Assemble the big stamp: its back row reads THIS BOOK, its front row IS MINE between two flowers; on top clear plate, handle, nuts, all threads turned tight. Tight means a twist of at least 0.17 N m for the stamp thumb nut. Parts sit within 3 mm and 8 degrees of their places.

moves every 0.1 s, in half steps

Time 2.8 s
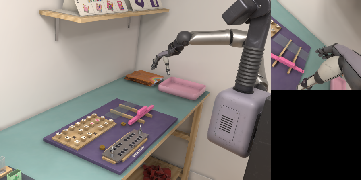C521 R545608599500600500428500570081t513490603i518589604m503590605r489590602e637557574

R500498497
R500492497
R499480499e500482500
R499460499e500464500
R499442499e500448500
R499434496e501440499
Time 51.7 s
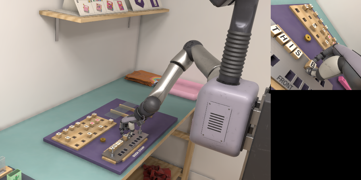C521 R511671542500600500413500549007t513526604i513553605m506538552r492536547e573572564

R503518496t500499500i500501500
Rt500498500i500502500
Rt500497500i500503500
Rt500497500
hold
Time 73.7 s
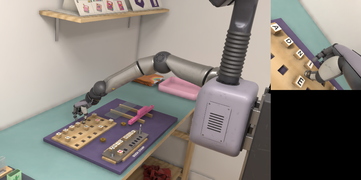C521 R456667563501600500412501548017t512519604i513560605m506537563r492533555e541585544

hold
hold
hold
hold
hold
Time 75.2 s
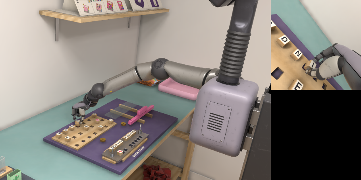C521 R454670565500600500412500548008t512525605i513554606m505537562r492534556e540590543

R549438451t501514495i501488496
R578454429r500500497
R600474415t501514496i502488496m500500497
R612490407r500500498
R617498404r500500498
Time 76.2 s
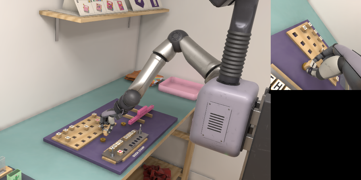C521 R492662533500600500413500549006t513527604i513553605m505537555r492534549e553561548

R604502406m500500498r500501498e513498511
R596506411e500506504
R578514429e492516502
R555520446
R533518469m500501500r499501499
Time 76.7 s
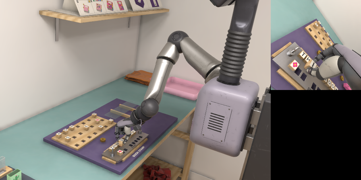C521 R508664519500600500412500548006t513527604i513553605m505537553r492535547e553562550

R517512482
hold
hold
hold
hold
R500516500500502500500
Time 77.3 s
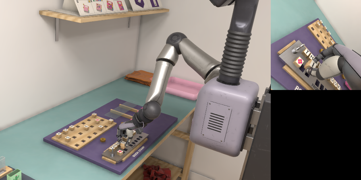C521 R509665518500600500412500548006t513527604i513553605m505538553r491536547e552564550

R500532500500504500500
R500542500
R502540499t501510497i501490497
R501528497t500503499i500497499
R503518496t500499500i500501500
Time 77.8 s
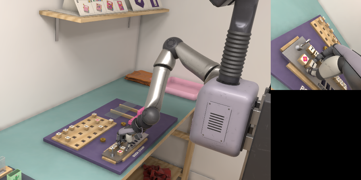C521 R509671518500600500413500550006t513527604i513553605m505538553r491536547e549569549

Rt500498500i500502500
Rt500497500i500503500
Rt500496500i500503500
Rt500497500i500503500
Ri500503500
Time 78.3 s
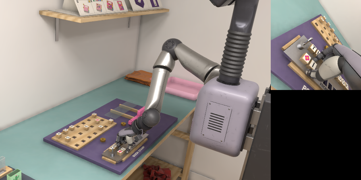C521 R509673518500600500413500550012t512523605i513557605m505538553r491536547e549570549

hold
R499498498i500502500
R499484498
R496470500t500497500i500503500m500499502r500499502
R480458504i500501500m500499505r500498505
R455456508m500498506r501498506
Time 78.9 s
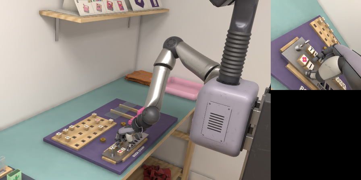C521 R509670518500600500413500550016t512521605i513561605m505537554r491535548e550567549

R421464517i500499500m500499506r501499505e496472484
R394474522m500500505r500500504e482486475
R376486527m500500502r500500503e471500470
R370492528500498500500m500500502e463508463
R366496528m500500501e456518460
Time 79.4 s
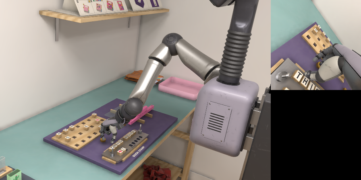C521 R490665522500600500413500550017t512519605i513560605m505536561r492534555e547564544

R366496528
R366496528
R367498527
R372502527501498502500
R380508525
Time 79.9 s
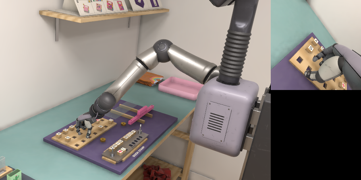C521 R464665528501600500413501549016t512519605i513560605m505536562r492534555e537571535

R402520520
R429528515
R459526508
hold
hold
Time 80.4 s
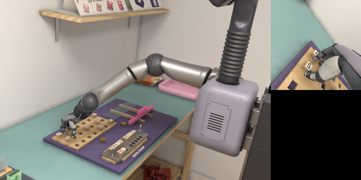C521 R450669531501600500413501548016t512519605i513560605m505536562r492534555e532583530

hold
hold
hold
R500512500t500503500i500498500
R500522500t501507499i501494499m500501499r500500499
R502524499t500505500i500495500m500501500r500500501
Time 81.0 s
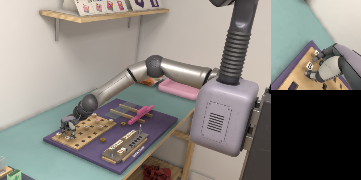C521 R449671531500600500413500549013t512521604i513558605m505536562r492534555e532585530

R502516499t500504500i500496500
Rt500503500i500497500m500500501r500500501
R502498499t500503500i500496500
R501486497t500499500i500496500
R504470498t500503499i500497499r500500499
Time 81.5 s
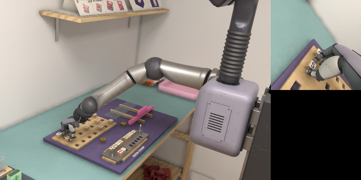C521 R449673531500600500413500548008t513525605i513554606m505537562r492534556e532586529

R514448497t501509497i501493497m500500498r500500498
R533434494t501514496i501490496m500500497r500500497
R569438489
R604456483m500500497r500500498e547404541
R632476480t501511497i502490497m500500497r500500498
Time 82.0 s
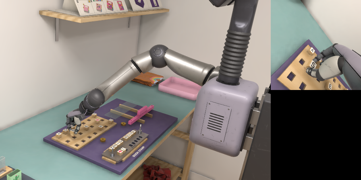C521 R457663530500600500413500548006t513526604i513553605m505537559r492534553e536572533

R644488478r500500498
R648494476m500500497r500500498
R648498476
R647498474m500500498r500500498e563472555
R645500475m500500498r500500498
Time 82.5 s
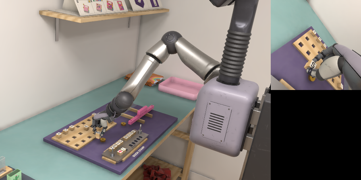C521 R485661527500600500413500549006t513526604i514553605m505537555r492534550e547561543

R642502477
R631508478
R606514482m500501499r500501499
R577520484
R546520489
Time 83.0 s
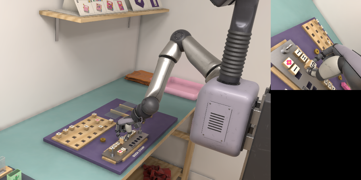C521 R509663523500600500413500549006t513526604i514553605m505538553r492535548e556561551

hold
Rr500501499
hold
hold
hold
R502514499500502500500
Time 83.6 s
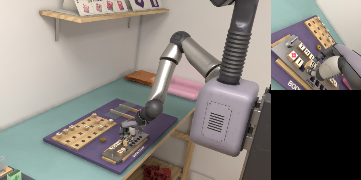C521 R512665523500600500413500549006t513526604i514553605m505538553r492536547e556562552

R502530499500504500500e489532506
R504540498
R501538497t501508498i500492498
R501528497t500503499i500497499
R501518497t500499500i500501500
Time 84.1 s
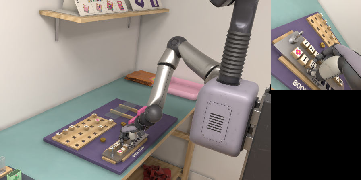C521 R512671523500600500413500550007t513526604i513553605m505538553r492536547e554568553

Rt500498500i501502500
Rt500498500
hold
hold
hold
R501486497
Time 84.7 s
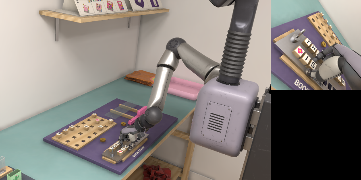C521 R512672523500600500413500550010t512524604i514556605m505538553r492536547e553570553

R498472501t500498500i500502500
R486458516t500497500m500500501r500500501
R471454536t500496500i499502500m500499504r500499504
R451464562i499502500m500498506
R436476584m500499506r500499505e526474507
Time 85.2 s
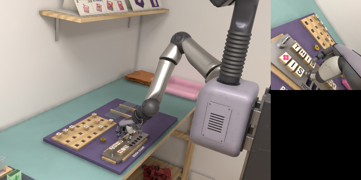C521 R507666529500600500413500550015t512520604i513558605m505536558r492535551e557563553

R423486599500498500500m500500505r500499504e517488507
R418492606i500501500m500501503r500499504
R416496607m500500502
R418498606
R421502603501498502500m500500501
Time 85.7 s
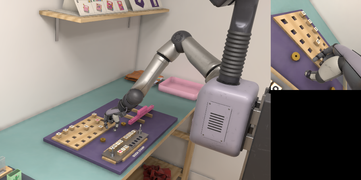C521 R492665549501600500413501549016t512519604i513560605m505536562r492534555e557562552

R424506597
R437518578
R453526557
R474524532
hold
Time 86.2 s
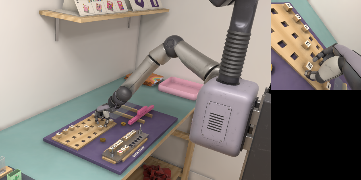C521 R482669562500600500413500548016t512519604i513560605m505537562r492534555e550567549

hold
hold
R499498498
hold
hold
R501512497t501502500i500498500
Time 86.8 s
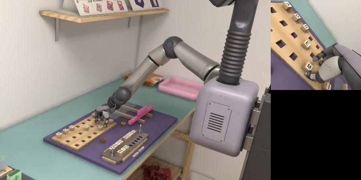C521 R481669563500600500413500549016t512519604i513560605m505537562r492534555e550568549

R501522497t501503500
R502524499
R500516500500498500500t500503500i500497500
Rt500503500i500497500
R499498498t500503500i500497500
